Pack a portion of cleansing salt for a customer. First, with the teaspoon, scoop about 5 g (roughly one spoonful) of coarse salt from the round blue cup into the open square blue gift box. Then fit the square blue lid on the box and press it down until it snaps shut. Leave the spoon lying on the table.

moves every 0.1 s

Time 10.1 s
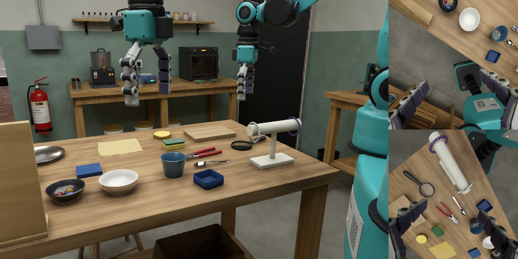C517 R541543492500600500464500407116e620437439 L477526397500600500536500593116e574439360

R501499499 L501499499
R501499499500509500500
R501498499500522500500
R501498499500539500500
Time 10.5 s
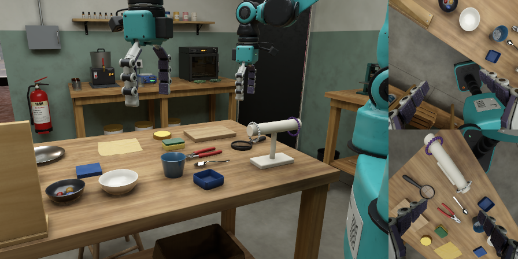C517 R541543492500600500452500412116e620437439 L477526397500600500536500593116e574439360

R501498500500555500500
R501499500500565500500
R501499500500571500500
R501499499500573500500
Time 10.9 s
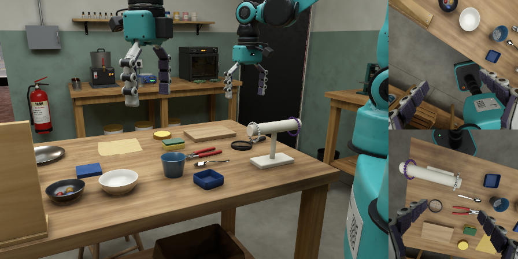C517 R541543493500600500407500464116e620437439 L477526397500600500536500593116e574439360

R501498499500574500500
R501498499500573500500
R501498499500573500500
R501499499500570500500
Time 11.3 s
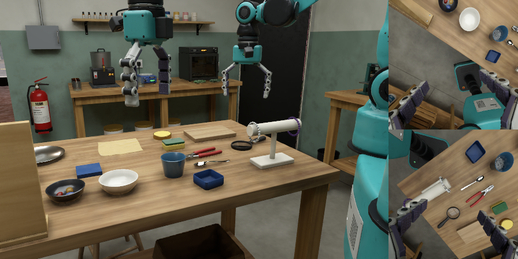C517 R541543492500600500410500543116e620437439 L477526397500600500536500593116e574439360

R501499499500565500485
R497501499500551501500
R490506498499532503460
R478514497497518505460
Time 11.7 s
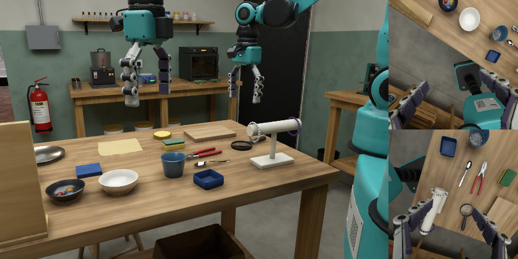C517 R539544492498600499445500583085e619437439 L477526397500600500536500593116e574439360

R466523495495511508460
R458531495494509510466
R457538494495508510470
R463537494495507509500
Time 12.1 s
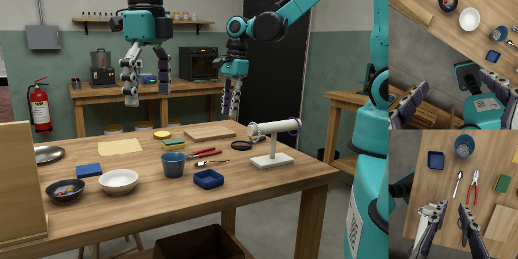C517 R526555491489599494454500589031e610439445 L477526397500600500536500593116e574439360

R472531495496506507500
R483521497498504505500
R491511498499502503500
hold
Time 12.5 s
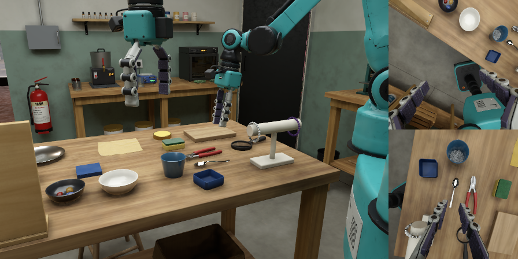C517 R520562490484598492458500591030e602441450 L477526397500600500536500593116e574439360

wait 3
R501498500 L501498500
hold
R502496500
hold
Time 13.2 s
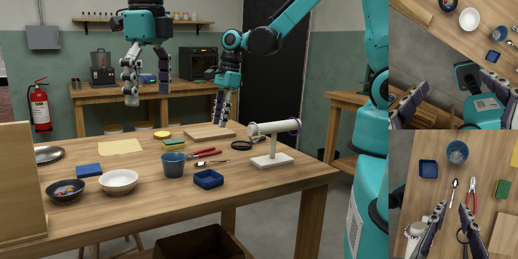C517 R520562490483598492458500591030e601441450 L477526397500600500536500593116e574439360

hold
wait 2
R501500499 L501501499
R501506499e499508501 L501506499e498508501
R501514499e499517501 L501515499e498517501
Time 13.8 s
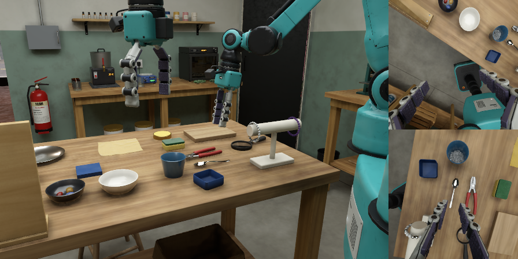C517 R520562490483598492458500591030e602441450 L477526397500600500536500593116e574439360

R501524499e498525501 L501524499e498525501
R501531500e495529503 L501531499e497528501
R501531500e495529503 L501530499e497528501
R501528500e497528502 L501528500e497528501
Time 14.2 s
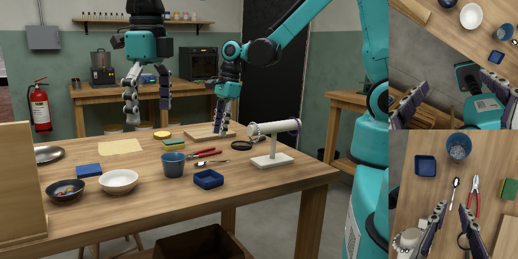C517 R520571490483598492458500591030e601450451 L477536397500600500536500593116e574447360

R501526499e498528501 L501526500e498528501
R501526499e499528501 L501526500e498528501
R501525499e499528501 L501525499e498528501
R501525500e499528501 L501525499e498528501
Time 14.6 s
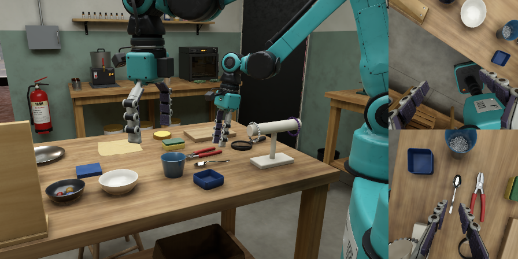C517 R520580490483598492458500591030e601458451 L477545397500600500536500593116e574456360

R501522500e501527499 L501522499e499528500
R501515500e503523498 L501515499e500524500
hold
hold
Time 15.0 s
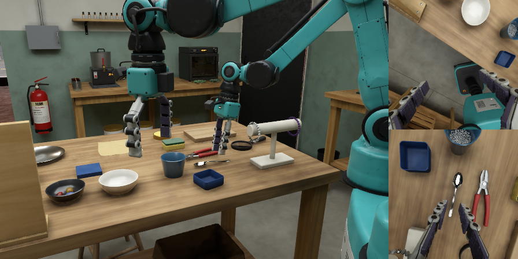C517 R520586490483598492458500591030e602466450 L477551397500600500536500593116e574464360

hold
hold
R500506499500500501493
R500512498500500501485
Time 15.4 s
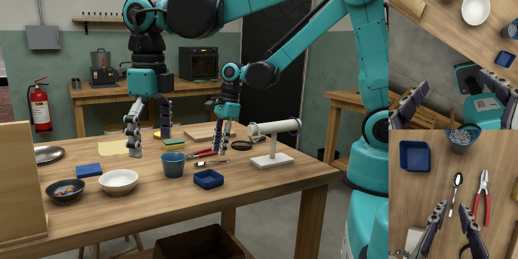C517 R520587490483598492458500591030e602466450 L477551397500600500536500593116e574464360

R500518498
R500521498500499500485
R500520499
R500516499
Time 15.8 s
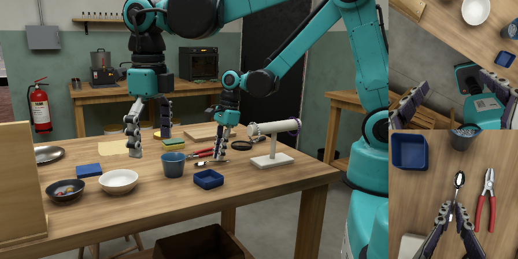C517 R520593489483598492457500590012e597468453 L477551397500600500536500593116e574464360

hold
R501504499
hold
R501500499500500500494
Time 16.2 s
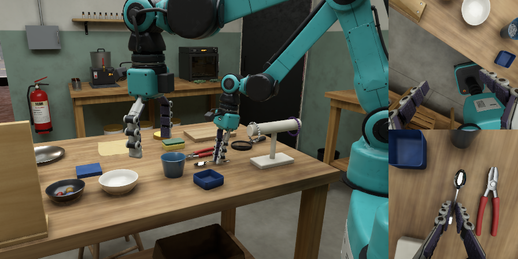C517 R520596489483598492457500590012e596469454 L477551397500600500536500593116e574464360

R501500499500500500494
R501500499500500500494
hold
hold
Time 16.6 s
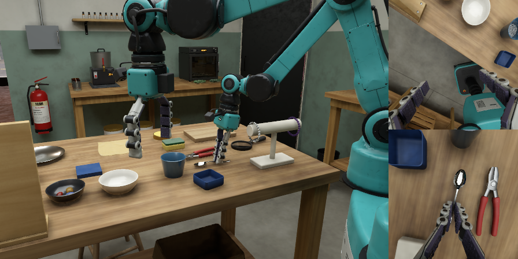C517 R520596489483598492457500590007e596469454 L477551397500600500536500593116e574464360

hold
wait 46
R500492500501498500500
R499483500503496499500
R496468499505492499500
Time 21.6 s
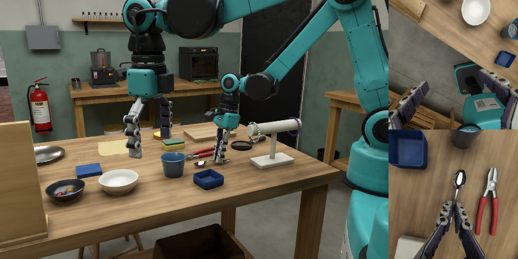C517 R520594489483598492456499590007e597468453 L477551397500600500536500593116e574464360

R494458497507488498500
R490456497510484497500
R485460496512482497500
R481468496513480496500
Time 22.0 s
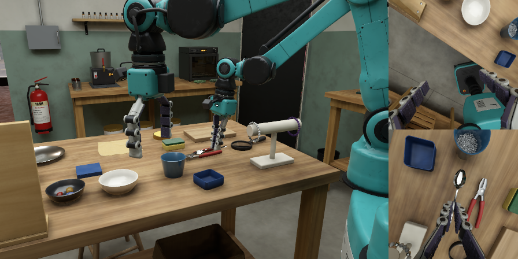C517 R517583489486599498445494583007e603465447 L477551397500600500536500593116e574464360

R479473495513479496500
R478477495513479496500
R478479495513479496500
R477480495513479496500
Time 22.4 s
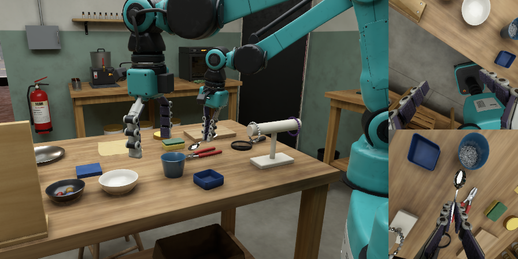C517 R510574487490599511425485564007e603465445 L477551397500600500536500593116e574464360

R477481495512479496500
R477482495512479496500
R477482495513479496500
R478484495513479497500
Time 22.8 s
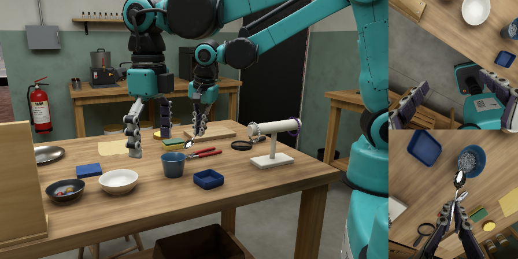C517 R502569486491597523411482543007e600466443 L477551397500600500536500593116e574464360

R478485495513479497500
R478487495513479496500
R478489495513479496500
R478491495513479496500 L501499500
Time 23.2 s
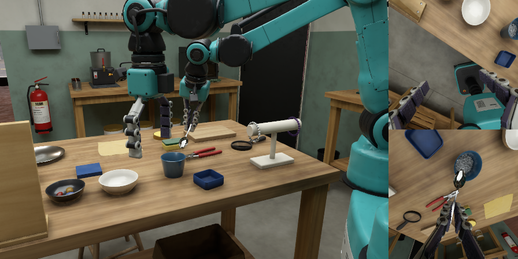C517 R496565485489594533404482521007e597466442 L477551397500600500536500593116e574464359

R479492495513479496500
R479493495512479496500
R479494495512479496500
R479496495513479496500
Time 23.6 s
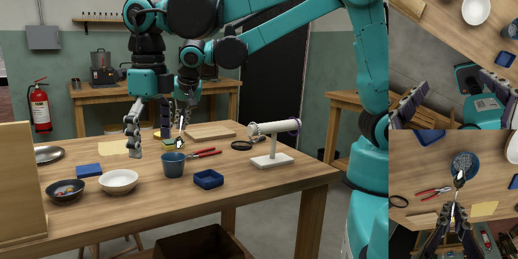C517 R487563483484589543401486493007e594467440 L477551397500600500536500593116e574464360

R479496495513479496500
R479497495513479496500
R479497495513479496500
R480497495512480497500
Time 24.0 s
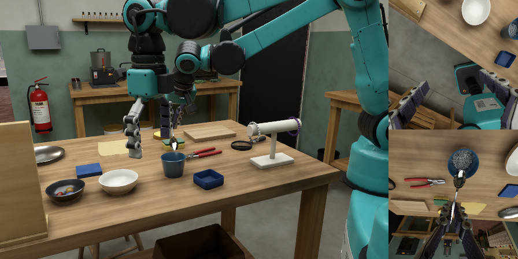C517 R480562481477583551405493469007e591469439 L477551397500600500536500593116e574464360

R482497496511481497500
R486497497509485497500
R490498498507489498500
R494498499504493499500
